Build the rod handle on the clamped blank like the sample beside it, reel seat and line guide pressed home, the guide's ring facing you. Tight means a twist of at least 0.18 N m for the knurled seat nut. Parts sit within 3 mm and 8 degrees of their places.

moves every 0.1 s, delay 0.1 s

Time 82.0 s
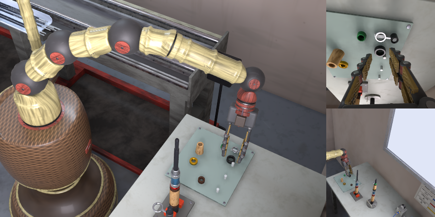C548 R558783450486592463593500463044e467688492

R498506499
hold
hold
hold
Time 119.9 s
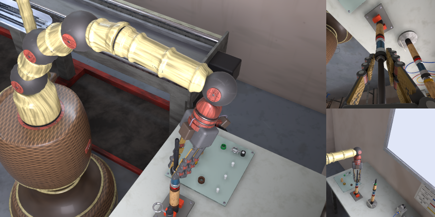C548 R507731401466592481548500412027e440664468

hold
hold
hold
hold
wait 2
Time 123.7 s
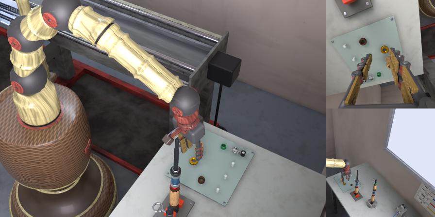C548 R522767442513598512433500574043e428656479

R504512514
R502506508
R500501503
hold
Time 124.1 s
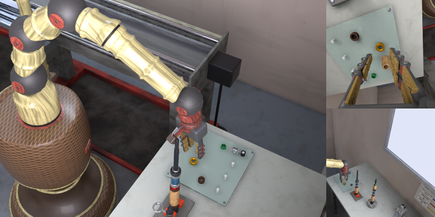C548 R524774448512599511431500573043e431657480

hold
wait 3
R500499500
hold
hold
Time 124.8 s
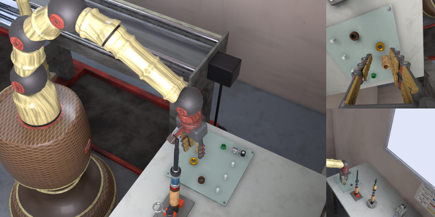C548 R524774448513599512432500573043e431657480

R499498500
hold
R499499500
R499503500
R499508500
R499516501
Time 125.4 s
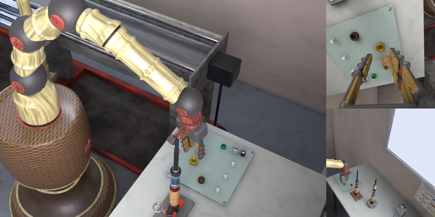C548 R524775447513599512432500573043e431658480

R500521501
R500521501
R500517500500499500479
R499511500
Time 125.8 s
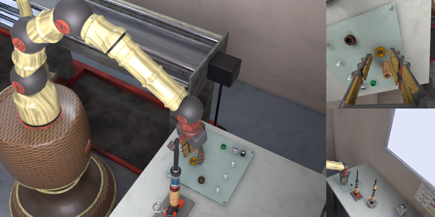C548 R524783448512599512432500573043e434661479

R499507500
hold
hold
hold
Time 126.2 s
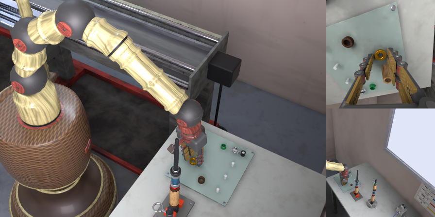C548 R524786447512599512431500572028e435662478

hold
hold
R499499501500500499493
R499499501500500499504
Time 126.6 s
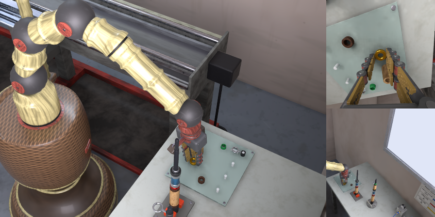C548 R524786447512599512431500572027e435662478

hold
R499499500
R499498500
R499493500
R499486500
R499474500
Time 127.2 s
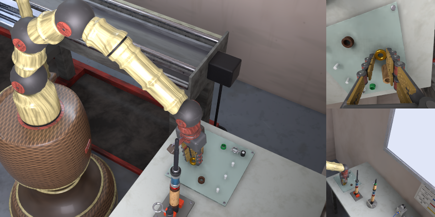C548 R524786447513598512431500572027e435662478

R499464500
R498453498
R497450496500502501500
R497457494500508501500
